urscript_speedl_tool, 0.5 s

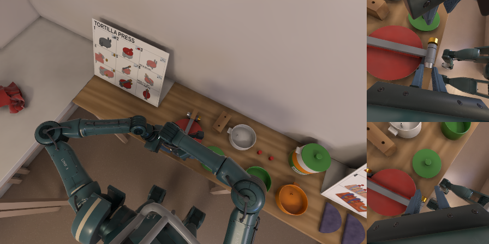R 48 801 178, 40 91 -11, 31 -25 -92, 34. L -50 861 211, 53 82 -23, -39 0 -92, 21. Base. Camera 923, 2 93 37, 100 -2 0

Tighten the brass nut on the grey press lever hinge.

speedl(in_tool([-0.014, -0.020, -0.005, 0.73, 0.78, -0.65]), a=5) # right
rq_move(176) # right
speedl(in_tool([0.000, 0.000, 0.000, 0.00, 0.00, 0.00]), a=5) # left
rq_move(255) # left
set_base([0.000, 0.000, 0.000])
